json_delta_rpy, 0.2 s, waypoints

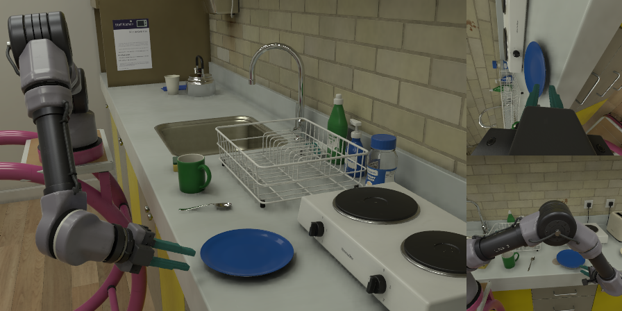R 418 -693 47, 84 23 -49, -47 -13 -87, 20. Camera 253 -1552 549, 28 90 -32, 95 -31 -3

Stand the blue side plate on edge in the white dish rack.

{"arm": {"position": {"x": 11.2, "y": 1.8, "z": -10.6}, "rotation": {"roll": -0.3, "pitch": -0.6, "yaw": -0.5}}}
